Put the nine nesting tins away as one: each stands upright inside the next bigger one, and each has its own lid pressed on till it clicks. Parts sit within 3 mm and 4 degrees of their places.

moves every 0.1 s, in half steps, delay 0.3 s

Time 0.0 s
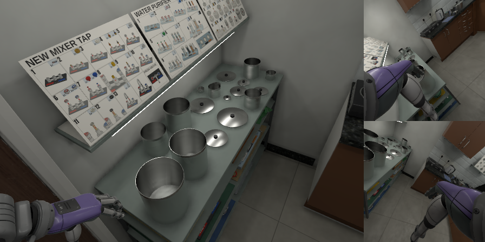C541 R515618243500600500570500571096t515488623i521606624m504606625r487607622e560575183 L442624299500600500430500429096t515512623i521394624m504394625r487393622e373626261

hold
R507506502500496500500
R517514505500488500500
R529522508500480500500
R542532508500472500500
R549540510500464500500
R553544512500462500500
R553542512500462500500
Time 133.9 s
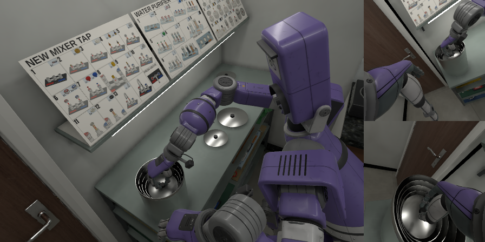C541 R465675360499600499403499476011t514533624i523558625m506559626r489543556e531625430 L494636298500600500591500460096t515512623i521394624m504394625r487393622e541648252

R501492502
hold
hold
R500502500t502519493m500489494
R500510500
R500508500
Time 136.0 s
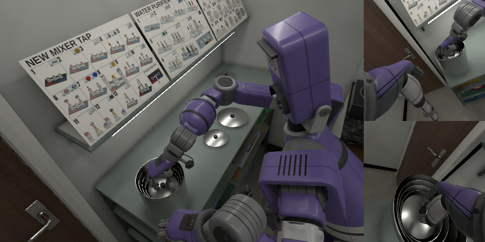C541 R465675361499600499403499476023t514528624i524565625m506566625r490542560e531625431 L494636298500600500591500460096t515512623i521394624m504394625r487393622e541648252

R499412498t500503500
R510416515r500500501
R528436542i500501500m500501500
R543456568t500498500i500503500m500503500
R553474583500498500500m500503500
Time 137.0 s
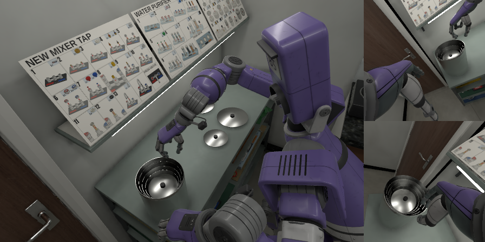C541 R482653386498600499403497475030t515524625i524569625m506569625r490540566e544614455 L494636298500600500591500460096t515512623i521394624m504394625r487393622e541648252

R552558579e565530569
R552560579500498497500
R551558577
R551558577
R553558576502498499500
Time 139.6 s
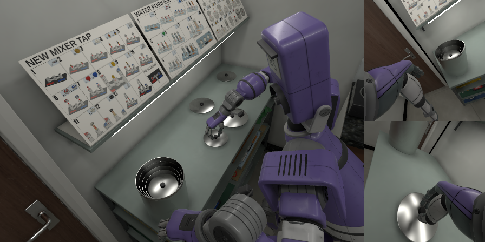C541 R524706449500600500404500472020t515530625i524565625m506564625r490540566e611641491 L494636298500600500591500460096t515512623i521394624m504394625r487393622e541648252

Ri500495500m500500499
Rt500504499i500499500m500498499
R503504500t500509498i499499499m500497498r500500499
Rt501513497i499497498m500494498r500500497
Rt501513496i499495498m500493497
R499490498i499494498r500500497
R496470495r500500497
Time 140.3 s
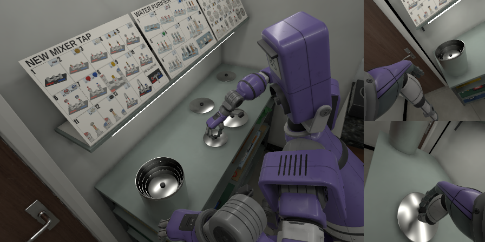C541 R524706449500600500404500472015t515531625i524561625m506561625r490540565e611641491 L494636298500600500591500460096t515512623i521394624m504394625r487393622e541648252

R482448481t501511497
R466438458500498500500r500501497e451476503
R453434440
R448434434
R449436436500498500500r500501497
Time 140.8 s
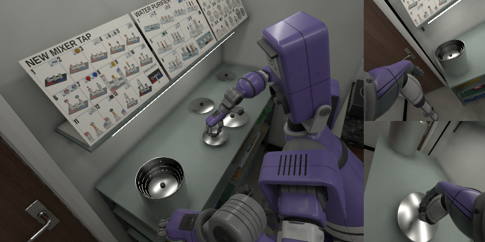C541 R520696444500600500404500472014t515532624i524560625m507561625r490541560e606638491 L494636298500600500591500460096t515512623i521394624m504394625r487393622e541648252

R449432436
R450432437500498500500
R448430434
R448432434e420458464 Le500502500
R449434436501498502500e426454459
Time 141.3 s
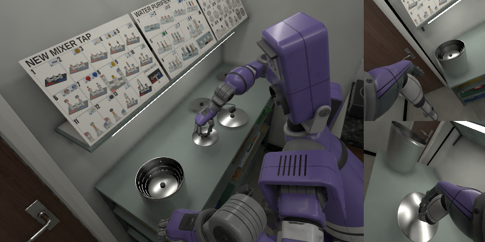C541 R507680428500600500405500470014t515532624i524560625m507561625r490542556e583631487 L494636298500600500591500460096t515512623i521394624m504394625r487393622e541648252

R449432436
R449432436498498501500
R449438436498498501500
R447440433
R444456427500498500500
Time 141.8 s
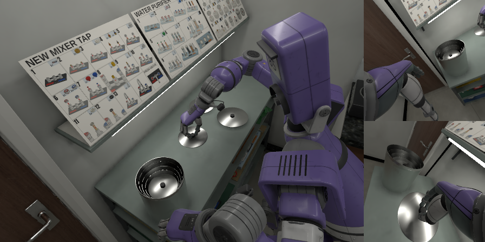C541 R492659409500600500405500469014t515532624i524560625m507561625r490542556e562619475 L494636298500600500591500460096t515512623i521394624m504394625r487393622e541648252

R442474421
R437488415500498503500e441480416
R438498416500498503500e447486414
R438502416e449500410
R440504418500498503500
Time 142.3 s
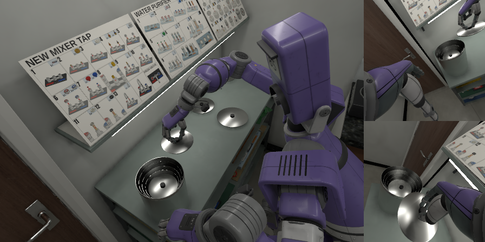C541 R478649390501600500406501467014t515532624i524560625m507561625r490542556e545612455 L494636298500600500591500460096t515512623i521394624m504394625r487393622e541648252

R451506435500498503500
R465512453
R481512477
hold
hold
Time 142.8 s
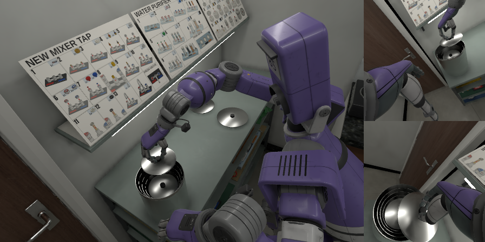C541 R462651368500600500406500466014t515532624i524560625m507561625r490542556e534614433 L494636298500600500591500460096t515512623i521394624m504394625r487393622e541648252

hold
hold
R509512483
R518528468
R518556468
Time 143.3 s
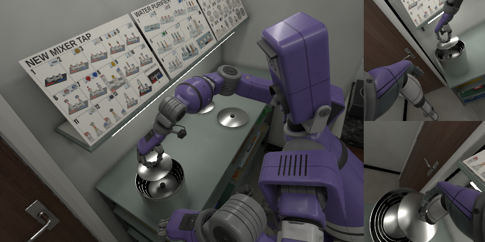C541 R462651367500600500406499466014t515532624i524560625m507561625r490542556e534614432 L494636298500600500591500460096t515512623i521394624m504394625r487393622e541648252

R512574480
R505568491
R502554496
R502536499
R501528502
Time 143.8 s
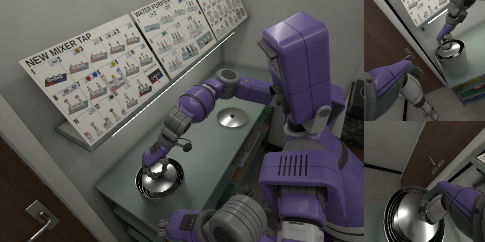C541 R465666361499600500406499466014t515532624i524560625m507561625r490542556e532620431 L494636298500600500591500460096t515512623i521394624m504394625r487393622e541648252

R501522502
R500526500
R498526501
hold
R498524501502500499500
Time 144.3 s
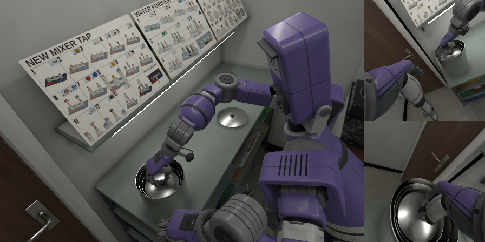C541 R465671361499600499406499466014t515532624i524560625m507561625r490542556e532623432 L494636298500600500591500460096t515512623i521394624m504394625r487393622e541648252

hold
R498522501
R498512501
R498502501t501509498i499496499m499495499r500501500
R498496501t500503500i500499500m500498500r500501500
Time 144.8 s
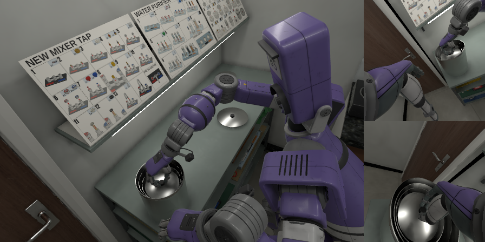C541 R465671361500600500406500466014t515532624i524560625m507561625r490542556e532623431 L495636298500600500591500460096t515512623i521394624m504394625r487393622e541648252

R500494500t500499500i500501500m500501500r500499500
Ri500501500m500502500r500499500
Rt500499499i500502499m500502499
Rt500498500i500502500m500502500
Rt500497500i500504500m500503500
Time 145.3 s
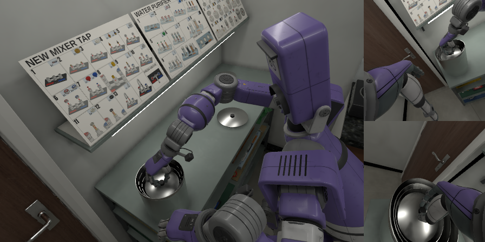C541 R465670361500600500406500466017t515530624i524562625m506563626r490542556e532622431 L494636298500600500591500460096t515512623i521394624m504394625r487393622e541648252

R498496501m500504500r500500502
R500478500i500503500r500499505
R501458502r500498506
R502438506r500499506
R507430515500504500500r500500505
R518440545500510500500r500500503
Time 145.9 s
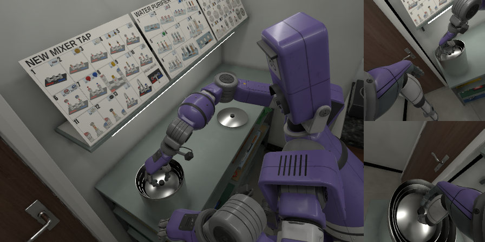C541 R465667361500600500406500466025t515527624i524566625m507567625r490541559e532620431 L494636298500600500591500460096t515512623i521394624m504394625r487393622e541648252

R533460576500516500500r500500502
R539480594499520498500
R541490603499522498500
R541504600502522499500e548492580
R542514602502522499500e554492577
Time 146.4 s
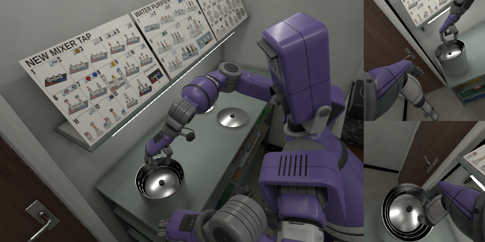C541 R471652376499600500403499476025t515527624i524567625m507567625r490540566e539612444 L494636298500600500591500460096t515512623i521394624m504394625r487393622e541648252

R542524602502522499500
R541530600500522497500
R542532597500522497500
R541532600500522500500
R541532600500520500500
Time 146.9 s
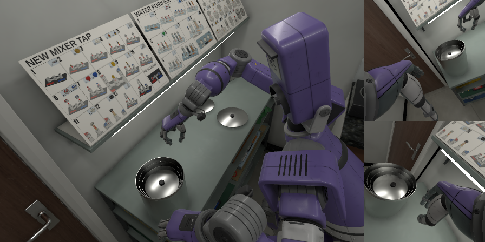C541 R482656401499600500400499495025t515527624i524567625m507567625r490540566e553612465 L494636298500600500591500460096t515512623i521394624m504394625r487393622e541648252

R542532597500520497500
R542532597500522497500
R541532600502522499500e572518540
R542532597502522499500
R540530596500522500500
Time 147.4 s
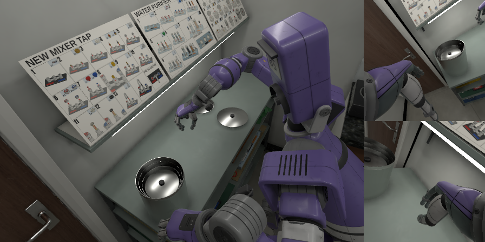C541 R493664428500600500401500515025t515527624i524567625m507567625r490540566e572619481 L494636298500600500591500460096t515512623i521394624m504394625r487393622e541648252

R540530596500522500500
R542532597502522499500
R542532597502522499500
R541532600502522499500e569516509
R539530594500520500500
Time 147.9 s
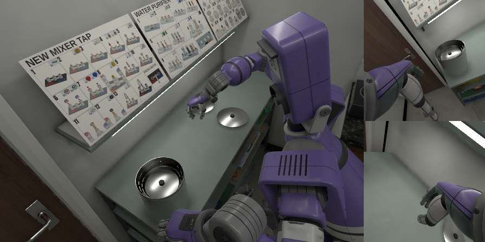C541 R504673455499600500407500536025t515527624i524567625m507567625r490540566e593626489 L494636298500600500591500460096t515512623i521394624m504394625r487393622e541648252

R536526587500518500500
R529522569500516500500
R519514546502510499500
R509508521502504499500
hold
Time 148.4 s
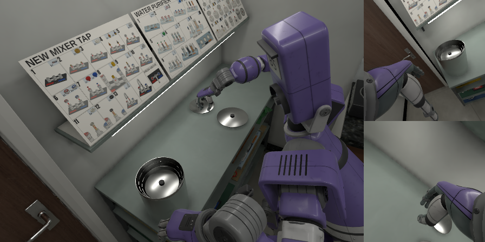C541 R515681482500600500416500554025t515527624i524567625m507567625r490540566e609631491 L494636298500600500591500460096t515512623i521394624m504394625r487393622e541648252

R500500500
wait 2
B501496500
B501491500
B502484500
B503478500
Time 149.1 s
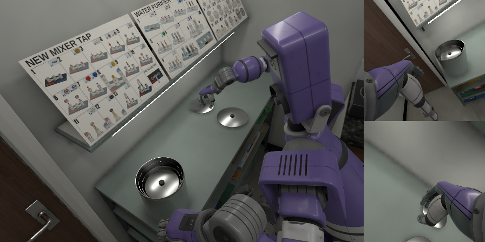C541 R517682485500600500417500555025t515527624i524567625m507567625r490540566e611632491 L494636298500600500591500460096t515512623i521394624m504394625r487393622e541648253

B504473500
B505470500
B505468500
B505467500
B505466500
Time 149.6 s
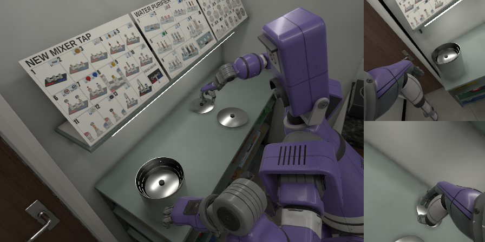C541 R520682497500600500417500555025t515527624i524567625m507567625r490540566e614632503 L498636311500600500591500460096t515512623i521394624m504394625r487393622e544648265

B505467500
B504470500
B504474500
B503479500
B502485500
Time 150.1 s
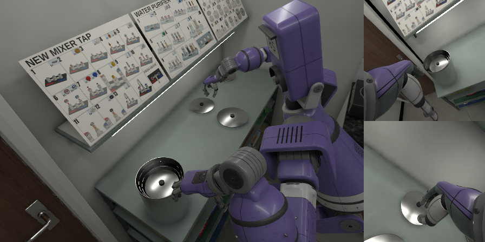C541 R525682515500600500417500555025t515527624i524567625m507567625r490540566e619632521 L502636329500600500591500460096t515512623i521394624m504394625r487393622e549648282

B501491500
hold
hold
hold
hold
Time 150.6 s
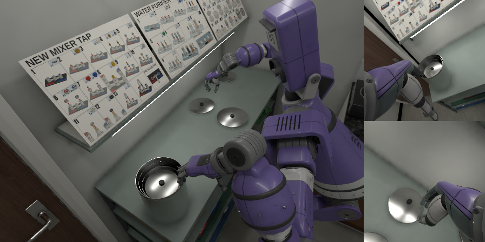C541 R527682522500600500417500555025t515527624i524567625m507567625r490540566e621632528 L505636336500600500591500460096t515512623i521394624m504394625r487393622e551648289

hold
R508496519500502500500t500497500i500503500m500503500
R515492539500506500500
R525502564500510500500t500497500
R532516585500514500500
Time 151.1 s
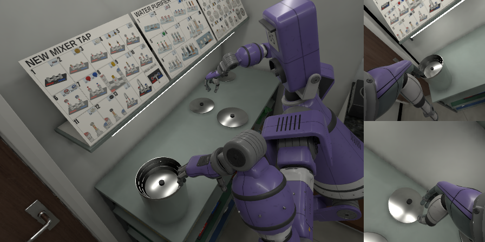C541 R527682523500600500417500556027t515526624i524568625m507568625r490540566e622632528 L504636335500600500591500460096t515512623i521394624m504394625r487393622e551648289

R536524597500516500500
R538524600500516500500
R540520599500516500500
R540518599501516502500
R538518600503516500500
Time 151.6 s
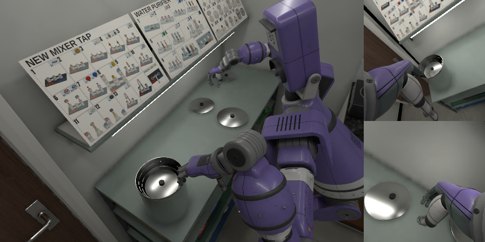C541 R535685543500600500424500564032t515523624i524570625m507570625r490540566e630634527 L504636335500600500591500460096t515512623i521394624m504394625r487393622e551648289

R537520598502514499500
R536522599500514500500
R537522601501516502500
R539520597501516502500e481498505
R540518596501516502500e477494506
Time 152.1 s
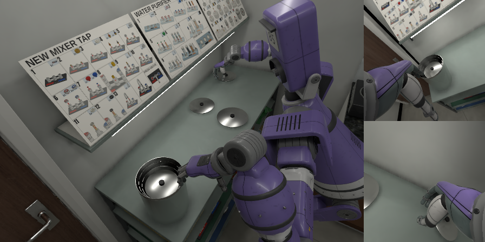C541 R545690570501600500434501575032t515523624i524570625m507570625r490540566e632636527 L504636335500600500591500460096t515512623i521394624m504394625r487393622e551648289

R540520596503516500500
R538520587502516499500
R528522564502512499500
R518520542503508500500
R509514521
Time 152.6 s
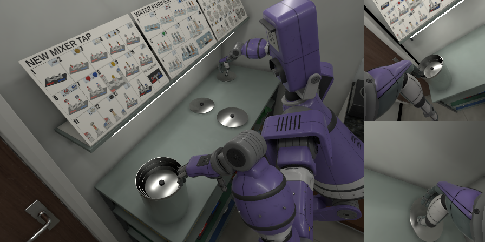C541 R556696597500600500445500584032t515523624i524570625m507570625r490540566e624636528 L504636335500600500591500460096t515512623i521394624m504394625r487393622e551648289

hold
R500500500
hold
R500502500
R499514498
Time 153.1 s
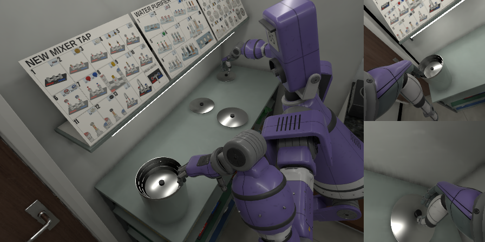C541 R560700605500600500450500586032t515523624i524570625m507570625r490540566e620638528 L504636335500600500591500460096t515512623i521394624m504394625r487393622e551648289

R499526498t500503500i500498500m500497500
R499528498t500505500i500496500m500495500
R500524500t500505500i500496500m500495500
R500516500t500505500i500496500m500495500
R500506500t500504500i500496500m500495500
Rt500504500i500496500m500495500
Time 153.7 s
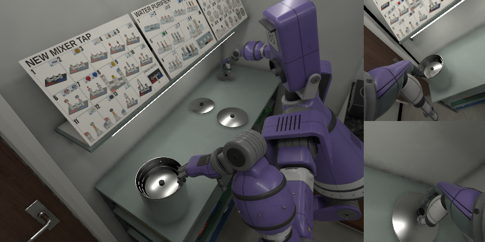C541 R560705605500600500450500586025t515527624i524567625m507567625r490540566e619640528 L504636335500600500591500460096t515512623i521394624m504394625r487393622e551648289

Rt500505500i500495500m500495500
Rt500500499i500495500m500500499
Rt500503499i500499500m500498499
Rt501507498i499499499m500496498
Rt501512497i499497498m499494498r500500497
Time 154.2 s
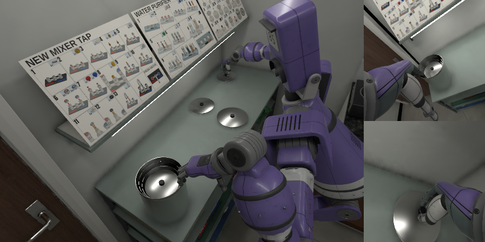C541 R560706605500600500450499586017t515529625i524561626m507561626r490540566e619640528 L504636335500600500591500460096t515512623i521394624m504394625r487393622e551648289

R500500500t502514496i499495498m499493497
R498484494500498500500t501513497r500500497
R491468482500496500500m500493498r500500497
R478464453500490500500
R464470426500482500500r500500497
R459476410498478501500
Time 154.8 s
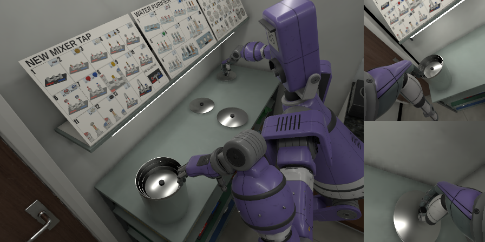C541 R558702602500600500448500585015t515531624i524561625m506561626r490541561e621638528 L504636335500600500591500460096t515512623i521394624m504394625r487393622e551648289

R457478404497478500500r500501497
R458478403499480498500
R460476401500480500500
R460476399498480501500r500501498
R460476399497480500500
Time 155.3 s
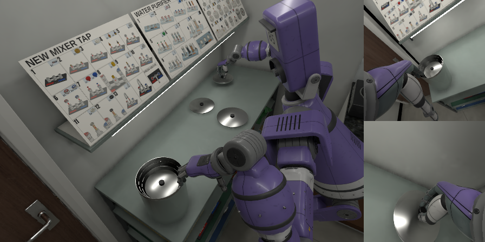C541 R548696579500600501434500575015t515531624i524561625m506561626r490541558e631636527 L504636335500600500591500460096t515512623i521394624m504394625r487393622e551648289

R459476400497478500500
R459478400497478500500e490492503
R458478398500478500500e482488506
R460476401500480500500e475488504
R461476403497480500500
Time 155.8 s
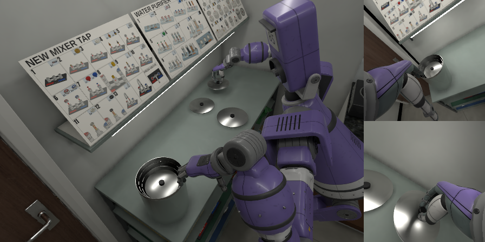C541 R536688548500600500419500559015t515531624i524561625m506561626r490542556e632635527 L504636335500600500591500460096t515512623i521394624m504394625r487393622e551648289

R459476400497478500500
R460478401499480498500
R460476401500480500500
R460476401498480501500e446482502
R460478401498480501500e442480498
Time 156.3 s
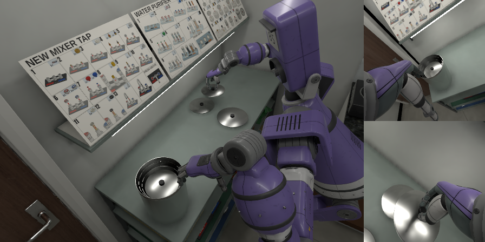C541 R525682521500600500409500542015t515531624i524561625m506561626r490542556e623633528 L504636335500600500591500460096t515512623i521394624m504394625r487393622e551648289

R459476400500478500500e434478494
R460476401499478498500
R461476406499480498500
R467480416500484500500
R472484433498486501500
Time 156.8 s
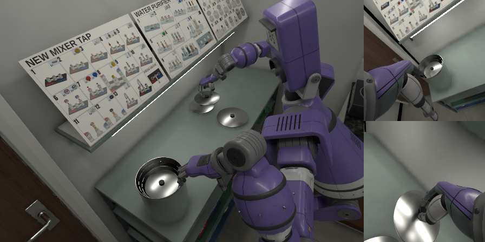C541 R516676497500600500403500525015t515531624i524561625m506561626r490542556e606627527 L504636335500600500591500460096t515512623i521394624m504394625r487393622e551648289

R481490454498490501500
R491494476
Rt499512497m500493497r500501500
hold
hold
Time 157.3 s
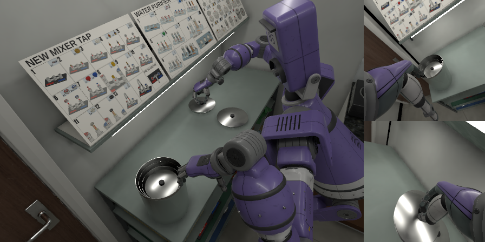C541 R509673481500600500401500514015t515531624i524561625m506561626r490542556e594625524 L504636335500600500591500460096t515512623i521394624m504394625r487393622e551648289

B500502500
B499506500
B498512500
B497519500
B496525500
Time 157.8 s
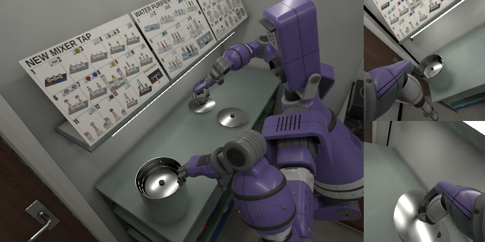C541 R509673480500600500401500514015t514531625i524560625m507561626r490543556e594625523 L504636334500600500591500460096t515512623i521394624m504394625r487393622e551648288

B495529501
B495531501
Rt501512497 B494534500
B494535500
B495533500
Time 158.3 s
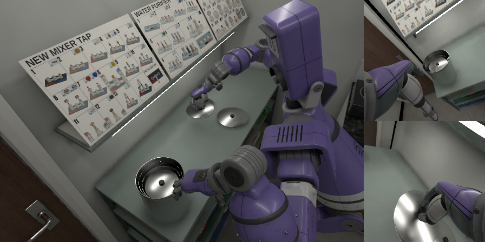C541 R505673465500600500401500514015t514531625i524560625m507561626r490543556e590625510 L500636319500600500592500460096t515512623i521394624m504394625r487393622e548648275

B495530500
B496527500
B496523501
B497518501
B498512500
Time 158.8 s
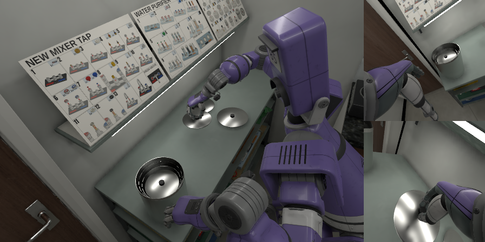C541 R501673449500600500401500514015t514531625i524560625m507561626r490543556e586625492 L496636303500600500592500460096t515512623i521394624m504394625r487393622e543648258

hold
hold
hold
hold
hold
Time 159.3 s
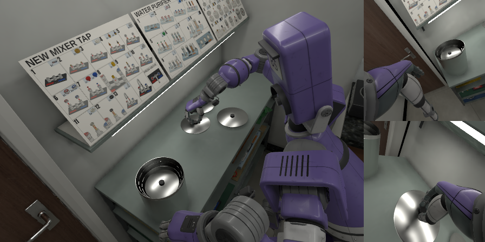C541 R499673443500600500401500514015t514531625i524560625m507561626r490543556e584625487 L495636298500600500592500460096t515512623i521394624m504394625r487393622e542648252

R494484487500498500500
R485468471500496500500
R473462447500494500500
R464462426500490500500t502512497
R457458414500488500500
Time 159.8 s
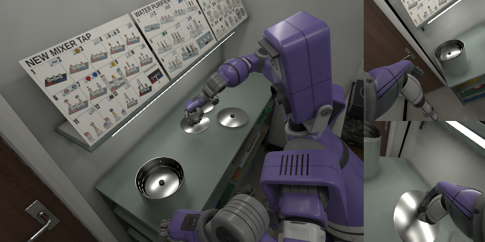C541 R497668439500600500401500512015t514531625i524560625m507561626r490543556e581623486 L495636298500600500592500460096t515512623i521394624m504394625r487393622e542648252

R457456414500488500500e430462451
R457452414500488500500e434460445
R457452414501490502500
R457458414501490502500
R456462410498488501500
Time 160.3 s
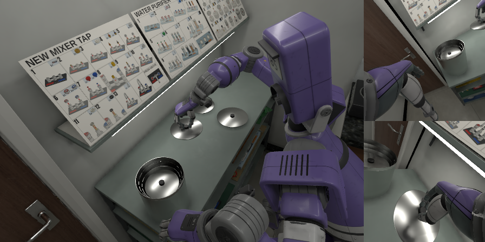C541 R486656416500600500400500501015t515531625i524561625m507561626r490543556e563615474 L495636298500600500592500460096t515512623i521394624m504394625r487393622e542648252

R455472408498488501500
R455484408500490500500
R454492406500490500500
R455498405500488503500
R455502405500488503500
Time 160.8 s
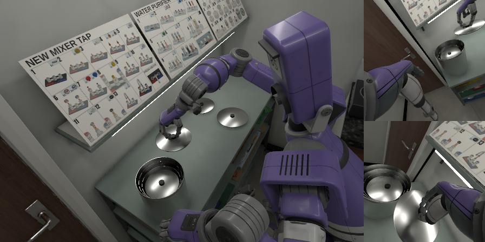C541 R474649391501600500400501491015t515531625i524561625m507561626r490543556e546610454 L495636298500600500592500460096t515512623i521394624m504394625r487393622e542648252

R457506414498490501500
R468512434498492501500
R479514458500494503500
R491510482
hold
